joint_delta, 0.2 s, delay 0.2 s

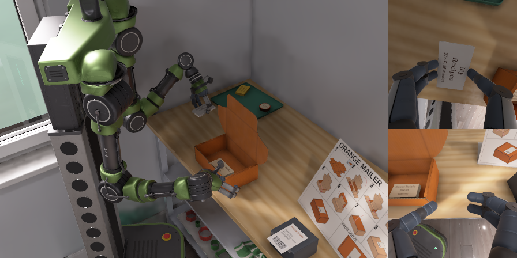R joints 24 -12 125 65 -111 41, 455 -188 119, 66 40 -64, 53 -85 2, 51, tips 0 -35 131, 12 33 132, -12 33 132. L joints 34 -9 135 45 -111 112, 376 329 116, 10 4 -99, 59 -81 3, 53, tips 0 36 145, 12 -34 146, -12 -35 147. Torso joints 601. Base. Camera 355 -1387 1296, -1 80 -60, 100 -3 -6

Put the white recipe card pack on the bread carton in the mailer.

R500500499500500500500t500500500i500500500m500501500 L260415584429560642485t500487498i500511498m500510499 B500500500
